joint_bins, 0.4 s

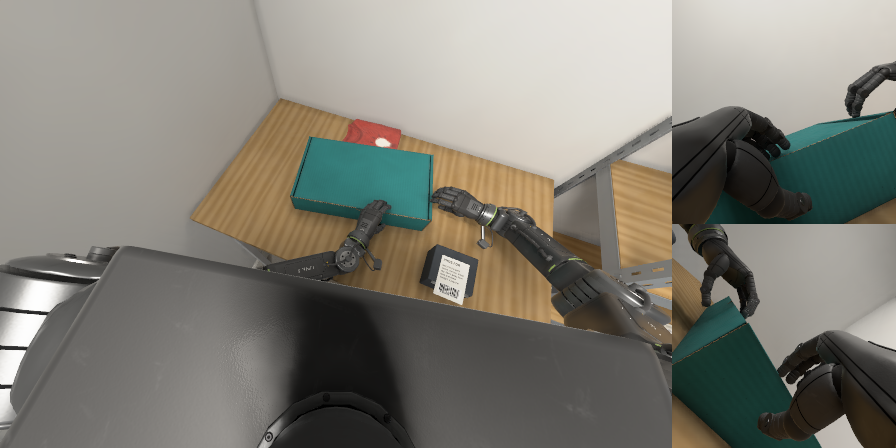R joints 32 44 -61 50 -13 68 35, 504 -241 877, 43 62 -65, 1 72 69, 40, tips 12 13 104, 17 65 105, 4 66 105, -11 66 103, -23 68 92. L joints 9 14 -66 86 -85 -39 127, 431 -84 873, 59 -51 -62, -72 1 -70, 48, tips 12 -10 105, 18 -69 105, 3 -71 105, -10 -72 102, -23 -71 91. Torso joints 844. Base. Camera 108 10 1491, 40 7 -91, 18 -98 0

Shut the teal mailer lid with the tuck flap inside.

128 129 128 129 128 127 128 113 128 128 128 128 128 128 128 128 128 128 128 128 128 128 128 127 129 129 131 130 128 125 149 128 128 128 128 128 128 128 128 128 127 128 129 128 128 128 128 128 128 128
